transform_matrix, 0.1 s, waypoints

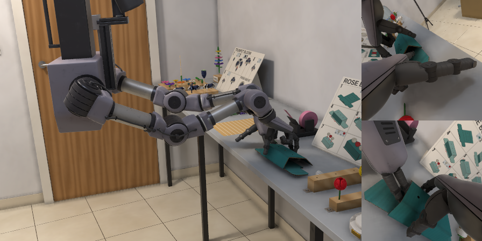R 720 -108 836, -4 -14 -99, 96 26 -7, 96, tips 15 -13 123, 26 104 125, 5 106 125, -11 40 67, -27 37 60. L 690 31 797, 7 13 -99, -21 97 11, 96, tips 111 -8 76, 31 -149 88, 5 -160 93, -11 -38 59, -27 -36 54. Base. Camera 321 -1599 1419, 2 96 -28, 100 -4 -6
right matrix: -0.267 0.963 -0.037 0.720 0.956 0.259 -0.136 -0.108 -0.121 -0.072 -0.990 0.836; gripper: 0.096; thumb: 0.015 -0.013 0.123; index: 0.026 0.104 0.125; middle: 0.005 0.106 0.125; ring: -0.011 0.040 0.067; little: -0.027 0.037 0.060
left matrix: -0.976 -0.208 0.069 0.690 -0.198 0.972 0.129 0.031 -0.093 0.112 -0.989 0.797; gripper: 0.096; thumb: 0.111 -0.008 0.076; index: 0.031 -0.149 0.088; middle: 0.005 -0.160 0.093; ring: -0.011 -0.038 0.059; little: -0.027 -0.036 0.054
base: 0.000 0.000 0.000

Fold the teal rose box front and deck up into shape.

right matrix: -0.276 0.959 -0.067 0.714 0.954 0.265 -0.143 -0.109 -0.120 -0.103 -0.987 0.827; gripper: 0.087; index: 0.024 0.092 0.128
left matrix: -0.974 -0.223 0.050 0.687 -0.212 0.963 0.169 0.029 -0.086 0.154 -0.984 0.796; thumb: 0.110 -0.008 0.076; index: 0.030 -0.141 0.100; middle: 0.005 -0.154 0.102; little: -0.026 -0.036 0.054
